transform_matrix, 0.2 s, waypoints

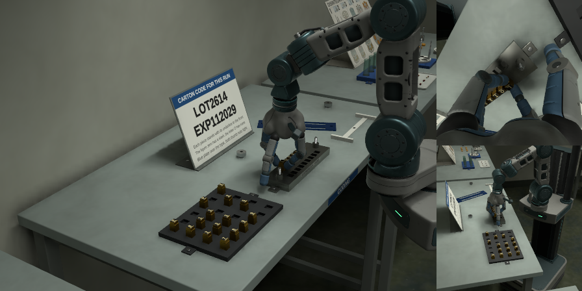R 413 -103 944, -1 -10 -99, 77 -64 6, 10, tips 0 -15 156, 97 0 156, 0 15 157, -98 0 155. Base. Camera 706 1186 1604, -9 -90 -42, -99 11 -3
matrix: 0.638 0.770 -0.009 0.413 0.766 -0.635 -0.100 -0.103 -0.083 0.057 -0.995 0.944; gripper: 0.010; thumb: 0.000 -0.015 0.156; index: 0.097 0.000 0.156; middle: 0.000 0.015 0.157; ring: -0.098 0.000 0.155
base: 0.000 0.000 0.000

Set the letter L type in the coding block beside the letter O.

matrix: 0.636 0.772 -0.004 0.413 0.768 -0.634 -0.095 -0.103 -0.075 0.057 -0.996 0.942; gripper: 0.015; thumb: 0.000 -0.018 0.156; middle: 0.000 0.018 0.157; ring: -0.098 0.000 0.156
